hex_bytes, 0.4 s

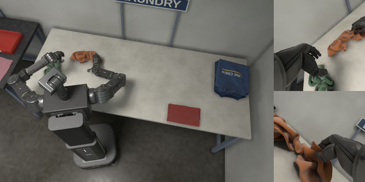R -353 1612 1164, -9 71 70, -9 -71 70, 3, tips 15 35 103, 19 50 106, 3 50 105, -11 43 102, -23 45 92. L -598 1464 1039, 0 100 9, -6 9 -99, 46, tips 12 -10 104, 18 -68 105, 3 -69 105, -11 -69 102, -23 -71 92. Base. Camera 2467, 2 89 45, 100 -2 0

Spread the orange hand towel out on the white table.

8008E765D8AC8217E7FFF8008008008008008008008008008008008007FF7F08008008008008008008006EF800800800800800800800800800800800800800800800800800800
